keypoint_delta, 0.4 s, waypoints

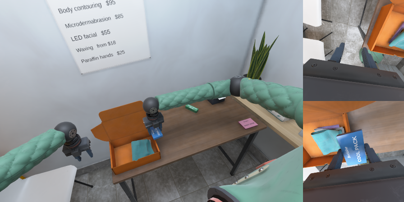R -59 698 555, 0 100 0, 94 0 35, 59. L -427 661 391, 0 100 0, 96 0 29, 50. Base. Camera 856, -7 64 77, 99 12 0

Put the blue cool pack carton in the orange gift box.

R343505462501500505495501495 L500500500 B500500500
